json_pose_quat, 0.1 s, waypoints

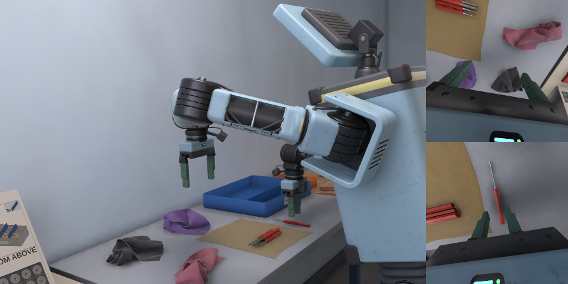R 360 -164 51, 0 0 -100, 0 -100 0, 35. L 491 197 231, 0 0 -100, 0 100 0, 110. Base. Camera -379 1241 534, 61 -78 -14, -79 -61 -5
{"right": {"position": [0.360, -0.164, 0.051], "rotation": [0.002, -1.000, 0.000, -0.001], "gripper": 0.035}, "left": {"position": [0.491, 0.197, 0.231], "rotation": [0.000, -0.001, 1.000, 0.000], "gripper": 0.110}, "base": [0.000, 0.000, 0.000]}

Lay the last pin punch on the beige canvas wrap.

{"right": {"position": [0.360, -0.165, 0.042], "rotation": [0.000, -1.000, 0.001, -0.001]}}
